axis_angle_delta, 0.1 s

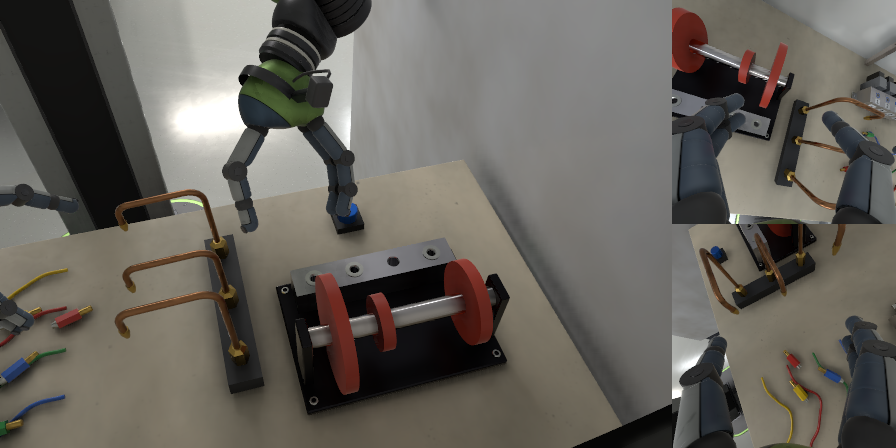R 522 -38 141, 26 63 -73, 87 -48 -11, 126, tips 0 -75 146, 12 74 147, -12 74 147. L 605 228 191, 65 -15 -74, 5 -97 24, 86, tips 0 52 146, 12 -51 147, -12 -51 147. Base. Camera 1001 100 658, -59 26 -76, 40 92 1

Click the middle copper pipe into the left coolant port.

right position: 0.0 0.0 0.0
left position: -2.7 -0.4 -0.4; rotation: 0.24 -0.24 -0.94 5.9; gripper: 6.7; thumb: 0.0 -1.1 0.0; index: 0.0 1.1 0.0; middle: 0.0 1.1 0.0
base: 0.0 0.0 0.0
